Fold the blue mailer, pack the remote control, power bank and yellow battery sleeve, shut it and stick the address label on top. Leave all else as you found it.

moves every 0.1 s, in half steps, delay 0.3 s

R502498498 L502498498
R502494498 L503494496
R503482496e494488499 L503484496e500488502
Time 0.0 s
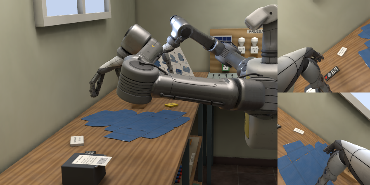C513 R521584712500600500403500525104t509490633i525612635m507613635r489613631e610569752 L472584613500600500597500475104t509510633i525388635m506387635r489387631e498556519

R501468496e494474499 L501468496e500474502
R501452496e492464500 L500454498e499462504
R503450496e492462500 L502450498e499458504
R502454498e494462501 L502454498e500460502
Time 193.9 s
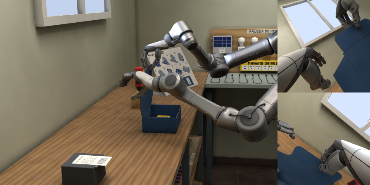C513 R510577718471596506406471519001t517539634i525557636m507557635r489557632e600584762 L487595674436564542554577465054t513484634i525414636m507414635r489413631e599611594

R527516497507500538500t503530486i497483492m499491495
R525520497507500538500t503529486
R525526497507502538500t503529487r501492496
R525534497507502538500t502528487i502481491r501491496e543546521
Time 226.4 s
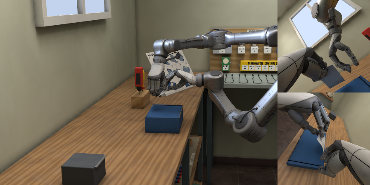C513 R523613742509599514450517415019t516533634i525568636m507569635r489569632e607554796 L529602717423562514561579488000t517456634i526444636m506443633r489447630e606625629

L521534498t495490497
R500504480 L527532495t495490497
R496514448 L530532494t495490496e519514487
R494524425 L530534494t495490496e517512487
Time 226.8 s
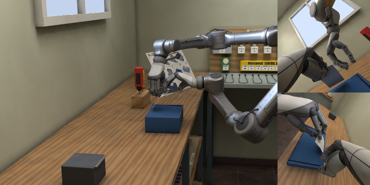C513 R523613742509599514450517415019t516533634i525568636m507569635r489569632e607554796 L530606718423562514561579488000t517456633i526444636m506443633r489447630e608626629

R493528421 L526536491t495490496
R496532436 L524538494t495490496
R498536459 L519538496t495490496
R500534478 L515532497t495490497
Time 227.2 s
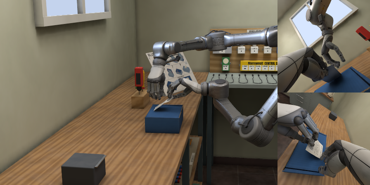C513 R522615735509599514450517415019t516533634i525568636m507569635r489569632e604556791 L535612717423562514561579488000t517456634i526444636m506443633r489447630e612629627

R502528492 L509516498t495490497
R503518496 Lt498495498i499503499m500502499
Lt500500499i500501500m500499500
Ri500503501 Lt500501500i500499500r500499500
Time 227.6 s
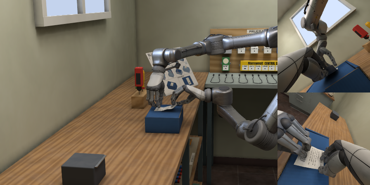C513 R521623724509598515450517415019t516533634i525568636m507569635r489569632e601560785 L540620716423562514561579489000t517456633i526444636m506443633r489447630e617632625

hold
R504508503i500504501 Lt500501500i500499500m500498500r500498500
Ri500505501m500502501 Lt500501500i500498500r500498500
Lt499506500i500495500m500495501r500494500
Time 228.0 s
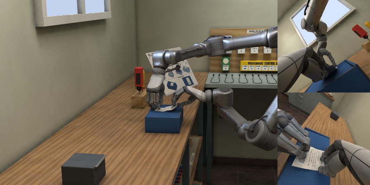C513 R520624723508599514450516415018t516533634i525566635m507568635r489569632e601561784 L540621716423562514561579489000t517457633i526444636m506443633r489447630e617632624

Ri501506502 Lt498510500i500490499m500492501r500491500
Ri501506502 Lt498512500m500493501r500490501
Ri501507502m500502502 Lt498510500i499494500r500492501
Lt499507501m500498501r500495501
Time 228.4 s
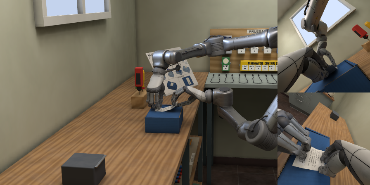C513 R521624723508599514450516415018t516533634i524566634m506568635r489569632e601561784 L540621716423562514561579489002t517459634i526441636m506440634r489444630e617632624

Ri501508502m500503502
hold
Ri501509502 Lt500501500
Lt500499500
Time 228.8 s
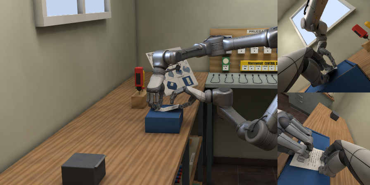C513 R520624723508599514450516415018t516533634i525566635m506568635r489569632e601561784 L540621716423562514561579489022t515471634i525432635m506433635r489433631e617632625

Rm500504502
Ri501509502 Lt500498500
Ri501510502
Lt500498500
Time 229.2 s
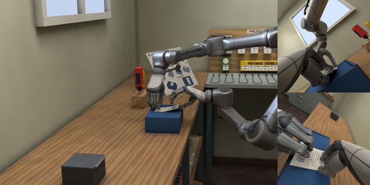C513 R521624723508599514450516415018t516533634i525567635m506568635r489569632e601561785 L540621716423562514561579489023t515472634i525432635m506433635r489432631e617632624

Lt500498500
Ri501510502
L513500498t500498500
Ri501510502 L534500494
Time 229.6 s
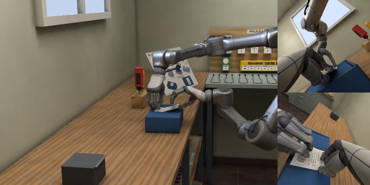C513 R521624723508599514450516415019t516533634i525568635m506568635r489569632e601561785 L540621716423562514561579488021t515470634i525432635m506433635r489432631e617632624

L549502489t500498500e523512488
R502508500m500504502 L553504488e523512486
Ri501510502 L549516489
L542532492500500498500
